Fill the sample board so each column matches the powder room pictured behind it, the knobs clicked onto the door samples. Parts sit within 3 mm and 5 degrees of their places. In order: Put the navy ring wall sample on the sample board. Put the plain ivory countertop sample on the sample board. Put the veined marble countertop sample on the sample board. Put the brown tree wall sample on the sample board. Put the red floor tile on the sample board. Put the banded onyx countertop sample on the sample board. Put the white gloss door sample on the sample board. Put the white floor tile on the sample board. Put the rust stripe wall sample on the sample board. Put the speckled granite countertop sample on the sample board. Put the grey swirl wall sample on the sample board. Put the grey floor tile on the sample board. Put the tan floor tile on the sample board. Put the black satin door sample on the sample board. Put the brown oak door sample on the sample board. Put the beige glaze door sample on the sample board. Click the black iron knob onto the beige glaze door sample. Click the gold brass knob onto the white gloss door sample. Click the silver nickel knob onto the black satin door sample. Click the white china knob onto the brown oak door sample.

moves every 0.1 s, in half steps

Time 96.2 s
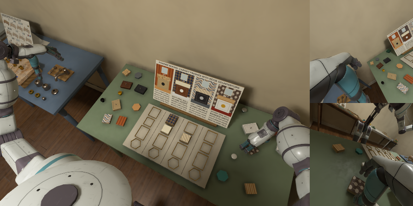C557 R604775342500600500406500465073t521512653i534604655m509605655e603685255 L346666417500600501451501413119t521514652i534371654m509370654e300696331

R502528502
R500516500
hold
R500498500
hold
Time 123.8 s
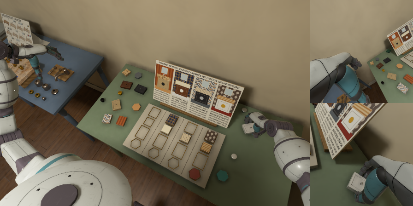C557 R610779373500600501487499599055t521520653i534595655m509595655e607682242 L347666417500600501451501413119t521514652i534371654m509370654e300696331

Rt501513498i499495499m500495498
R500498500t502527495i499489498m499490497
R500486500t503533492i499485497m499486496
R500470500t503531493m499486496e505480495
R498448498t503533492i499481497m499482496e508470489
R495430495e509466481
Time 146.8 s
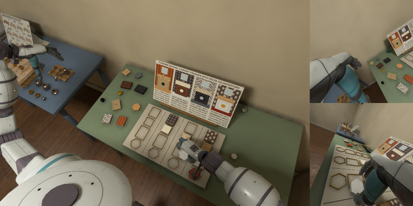C557 R509768333482598510450482585066t521515653i534600655m509601655e607690222 L346666417500600501451501413119t521514652i534371654m509370654e300696331

R495526503
R496524501
R496520501
R498516502
R498512500
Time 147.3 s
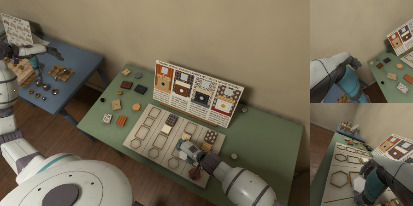C557 R508773333482598510450482585066t521515653i534600655m509601655e606694224 L347666417500600501451501413119t521514652i534371654m509370654e300696331

hold
R500502500
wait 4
R500500502500500498500t500504500i500497500m500496500
R500502502498500498500t500508500i500493500m500493500
Rt500511500i500490500m500490500
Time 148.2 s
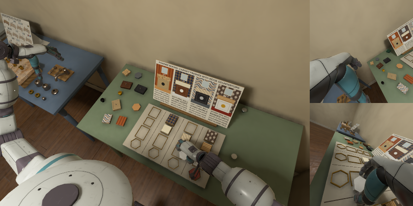C557 R508774334483598509450483585059t521518653i534597655m509597655e605694225 L347666417500600501451501413119t521514652i534371654m509370654e300697331

Rt500511500i500489500m500490500
Rt500502500i500499500m500499500
Rt501514498i499495499m500495498
Rt502527494i499489497m499490496
Rt503532491i499485496m499486495
Rt503531492
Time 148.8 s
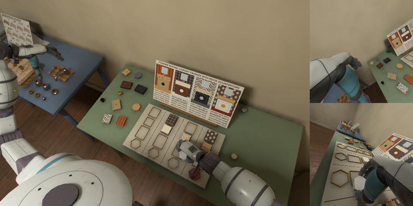C557 R508774334483598509450483585048t522525653i534592654m509593654e605694225 L347666417500600501451501413119t521514652i534371654m509370654e300697331

Rt503533491i498481496m500482495
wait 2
R500498500
hold
R500498500
Rt502532492i499483497m499484496
hold
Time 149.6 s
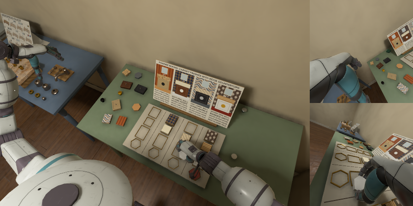C557 R508774334483598509450483585048t522524653i534592654m509592654e605694225 L347666417500600501451501413119t521514652i534371654m509370654e300696331

hold
R500492498t502530493i498484497m499485496
R500484498500498498500t502529493i498485497
R500476500499498496500t502528494m499486496
R496474501497498493500
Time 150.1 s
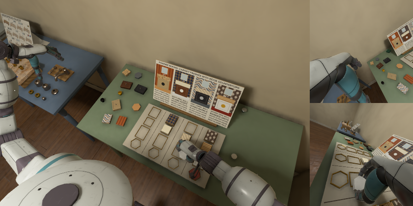C557 R508771333484598509449484585048t521524653i534592655m509592655e606693225 L347666417500600501451501413119t521514652i534371654m509370654e300696331

R479480505497500493500t502527494
R460492508497500493500e493516541
R438500508495500493500i499486497e486530560
R423500511495500491500e480542574
R411500511495500491500e470554584
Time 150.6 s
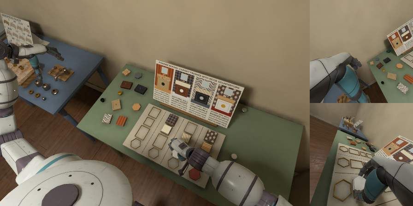C557 R496769335491599505448491585048t521524653i534592655m509592655e603698237 L347666417500600501451501413119t521514652i534371654m509370654e300696331

R407502513495500493500e463556589
R403500512497500493500t503528493i499485497e456554594
R405500512497500491500e450552595
R413500510497500491500e448546591
R428500508497500493500e452534579
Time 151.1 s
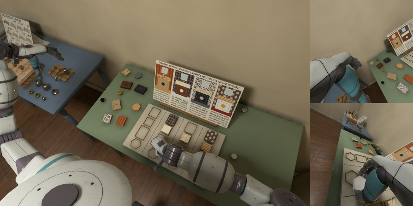C557 R472769338498600501448498585048t522524653i534592655m509592655e591712262 L347666417500600501451500413119t521514652i534371654m509370654e300696331

R444500507499500496500e462526557
R463500504e472518534
R482500501
hold
R500498500
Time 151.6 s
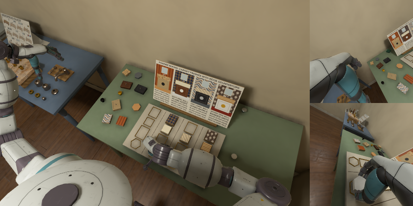C557 R463769338500600501448499586048t522524653i534592655m509592655e584717270 L347666417500600501451501413119t521514652i534371654m509370654e300696331

hold
R500500500
R500506500
R500512500500500502500
R502518500
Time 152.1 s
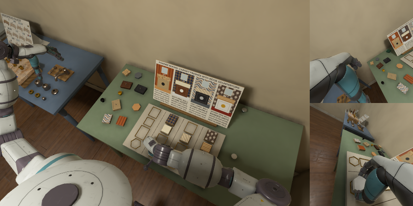C557 R463771338499600501448499585048t522524653i534592655m509592655e584717270 L347666417500600501451501413119t521514652i534371654m509370654e300696331

R502520500
R500518500
R498514500
R498510500
R500508500
